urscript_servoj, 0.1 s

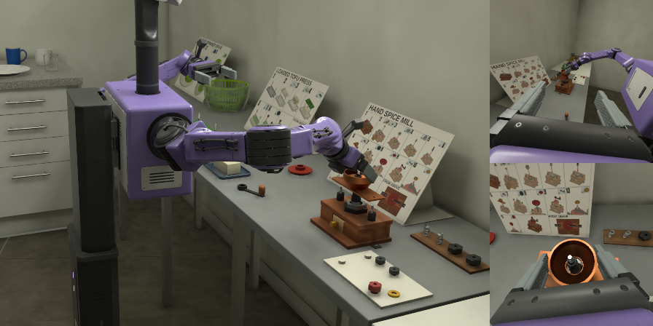R joints 125 66 52 119 53 44 35, 591 -228 178, 72 26 -64, 34 -94 0, 85. L joints 129 116 71 120 5 -84 136, 371 322 344, 31 -95 -7, -95 -30 -7, 94. Torso joints 748. Base. Camera -345 -1723 784, 35 88 -32, 93 -36 3
servoj([2.1889, 1.1558, 0.9112, 2.0704, 0.9318, 0.7748, 0.6171]) # right
rq_move(25) # right
servoj([2.2551, 2.0309, 1.2471, 2.0937, 0.0797, -1.4580, 2.3817]) # left
rq_move(0) # left
set_torso([0.748])
set_base([0.000, 0.000, 0.0000])

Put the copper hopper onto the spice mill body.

servoj([2.1576, 1.1566, 0.9008, 2.0741, 0.8822, 0.7496, 0.6609]) # right
rq_move(52) # right
servoj([2.2551, 2.0329, 1.2476, 2.0944, 0.0804, -1.4593, 2.3820]) # left
set_base([0.000, 0.000, 0.0002])
